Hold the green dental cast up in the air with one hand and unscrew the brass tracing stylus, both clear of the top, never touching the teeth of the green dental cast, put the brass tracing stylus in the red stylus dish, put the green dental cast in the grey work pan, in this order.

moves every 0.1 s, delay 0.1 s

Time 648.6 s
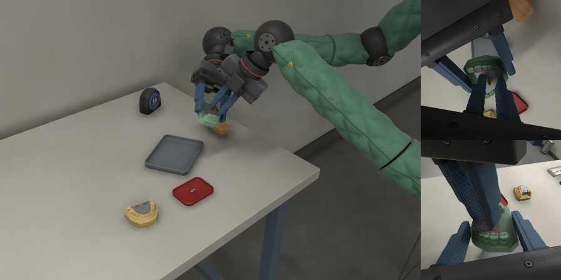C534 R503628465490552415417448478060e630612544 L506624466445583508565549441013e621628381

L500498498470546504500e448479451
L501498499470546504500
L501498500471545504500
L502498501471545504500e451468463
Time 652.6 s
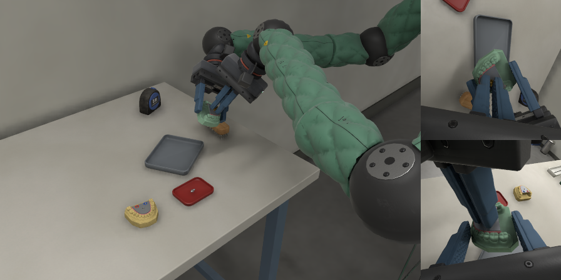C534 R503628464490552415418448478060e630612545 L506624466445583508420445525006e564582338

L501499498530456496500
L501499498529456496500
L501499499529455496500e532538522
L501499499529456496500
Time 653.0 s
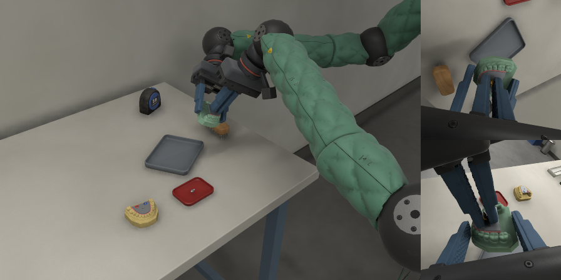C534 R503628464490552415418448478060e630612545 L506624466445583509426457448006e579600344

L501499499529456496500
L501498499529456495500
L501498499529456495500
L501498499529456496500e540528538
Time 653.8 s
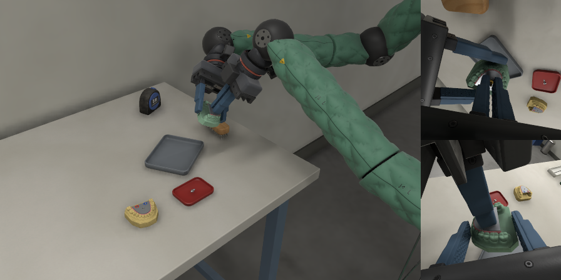C534 R503628464490552415417448478060e630612544 L506624466445583509542536417006e616626376

L502497499527459496500
L502497499517474498500
Le503499512
hold
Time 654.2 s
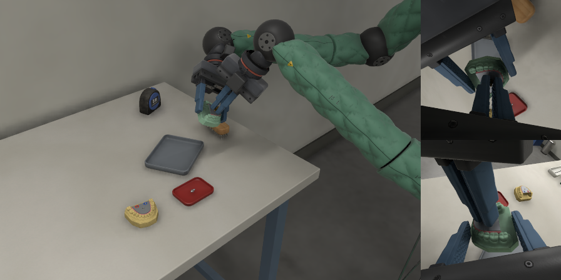C534 R504628464490552415418448478060e630612544 L506624466445583509574554460006e628629390

hold
L500497500500500500510
L500498501497503500507
L501498501487519502500
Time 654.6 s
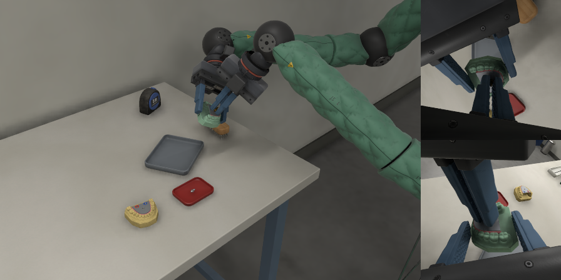C534 R503628464490552415417448478060e630612544 L506624465445583508574553459016e627629389

L501497501477536504500e459490457
L500497498471544505500
L500498498471545504500
L501498499470546504500e448475455
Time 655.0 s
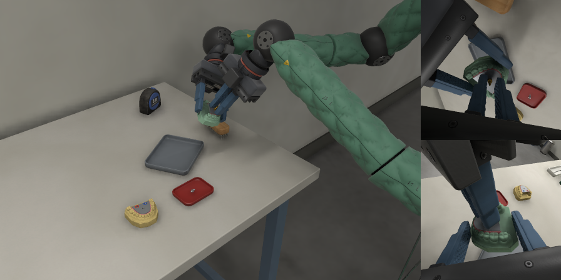C534 R503628464490552415417448478060e630612544 L506624465445583508540535415013e611624370

L501498501470546504500
L501498501470546504500
L502497500471545504500
L502497499471545504500e455462470
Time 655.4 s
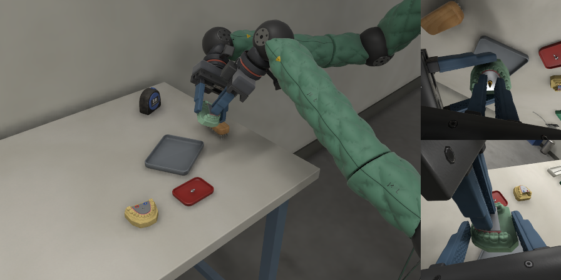C534 R503628464490552415417448478060e630612545 L506624465445583508474492404013e591612353

L501498499471545504500
L500498499470546504500
L501499500470545504500
L501498500470546504500
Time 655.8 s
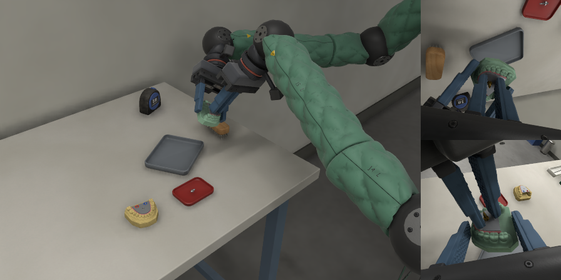C534 R503628464490552415417448478060e630611545 L506624466444583508422451460013e574595342

L502498499470545503500e463455488
L502498499471544504500
L501498499471545504500
L501498499470545504500
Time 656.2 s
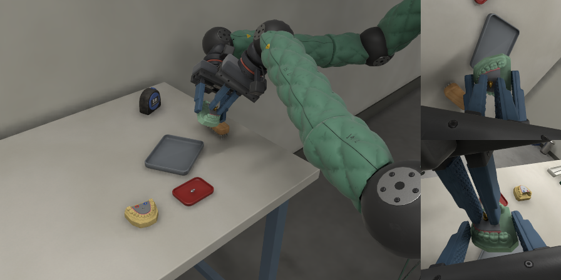C534 R503628464490552415417448478060e630612545 L506624466444583508422444529013e560576337

L501497499470545504500
L502498500471544504500
L501498499471544504500
L501498499470544504500e477454508
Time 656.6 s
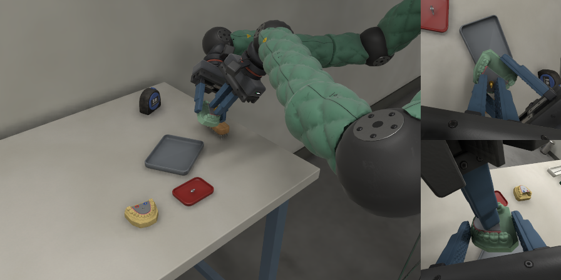C534 R503628464490552415417448478060e631612545 L506624466444582508474473593013e550558337

L501498499470544504500
L501498499470545504500
L502499499473541503500
L502498499483526502500
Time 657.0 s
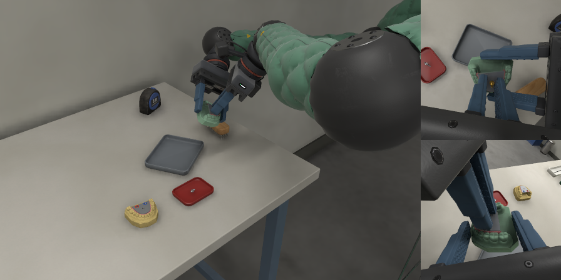C534 R503628464490552415417448478060e631612545 L506624465444583508531511594013e541538341

hold
hold
L501499498500500500487
L501499499500500500500
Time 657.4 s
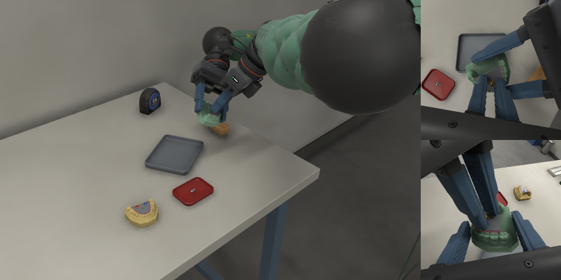C534 R503628464490552415417448478060e631612545 L506624465444583509545521587013e541536342

hold
hold
L500498499502497500500
L500498499512481498500
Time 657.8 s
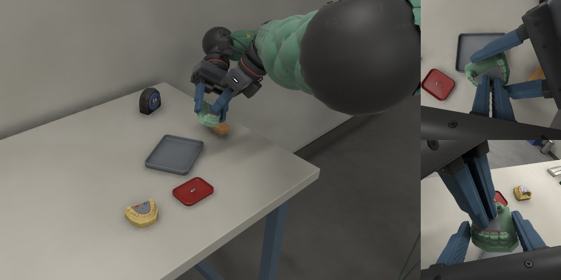C534 R503628464490552415417448478060e631612545 L506624466445583509544521587006e541536342

L501498498523465496500
L501499498529457496500
L500498498530455496500e518543494
L500498498529455496500
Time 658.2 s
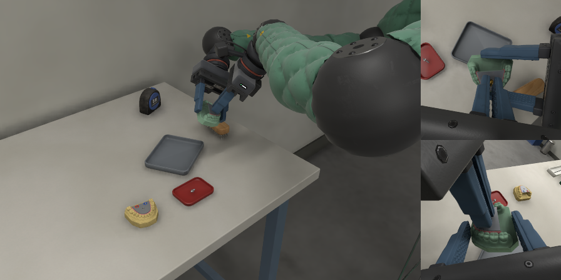C534 R503628464490552415417448478060e630612545 L506624466445583509488482598005e547553338

L500499499530455496500
L500499499529456496500
L500498499529455496500
L500498499529455496500
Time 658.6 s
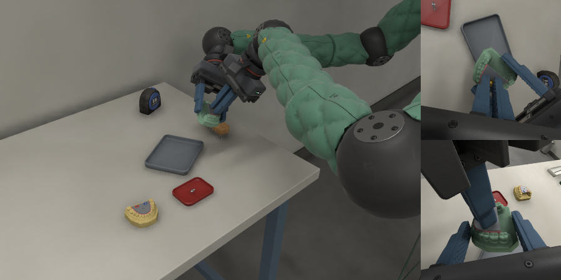C534 R503628464490552415417448478060e630612545 L506624466445583508436452561006e558572337

L501499498529456496500
L501499498529456496500
L501499498529456496500
L500499499529455496500e531539517
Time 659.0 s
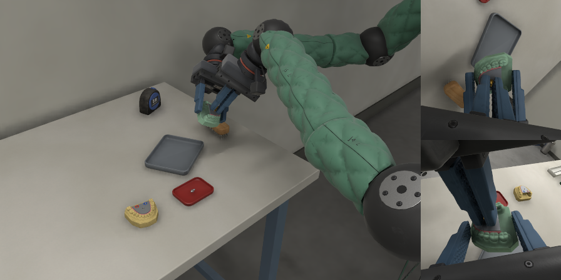C534 R503628464490552415418448478060e630612545 L506624466446583508416447486006e571591341

L501499499530455496500
L501498499529456496500
L501499499529456496500
L501499499529456496500
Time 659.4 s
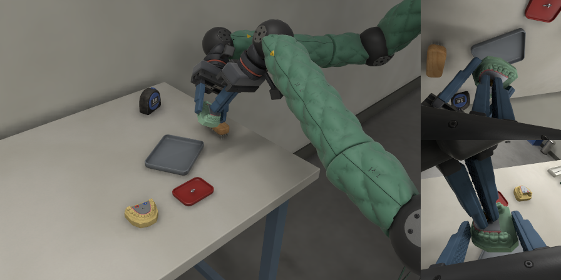C534 R503628464490552415418448478060e630612545 L506624466445583509454479414006e587608350

L501499498529456496500e539531534
L501498499529456496500
L501498499529456496500
L502498499529455495500e541523547
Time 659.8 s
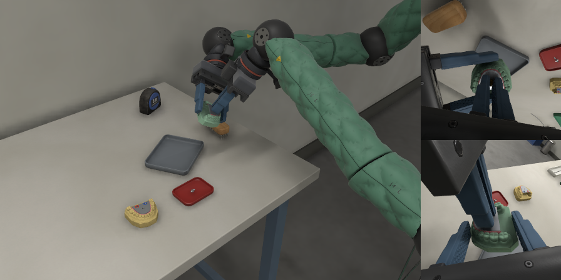C534 R503628464490552415418448478060e630611545 L506624466445583509510517402006e606622365

L502497499530455495500
L502497499530455496500
L502497499527458496500e538509552
L502497499516475498500
